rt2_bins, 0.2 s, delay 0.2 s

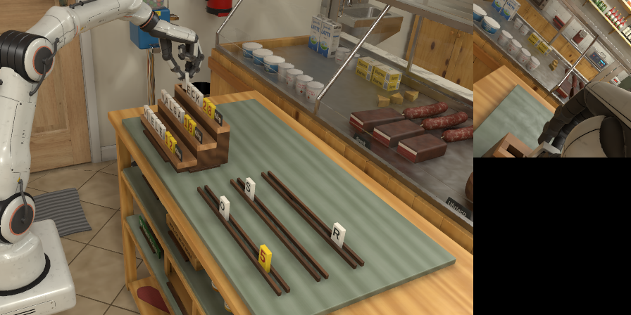R 654 369 203, 18 -11 -98, 98 1 18, 7, tips 21 51 176, 34 79 178, 9 81 177, -14 61 79, -31 60 72. Base. Camera 86 -1033 784, 42 75 -51, 89 -45 6

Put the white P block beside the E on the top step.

0 128 127 126 131 126 117 255 128 128 128 128 128 128 128 128 128 128 128 128 128 128 128 128 128 128
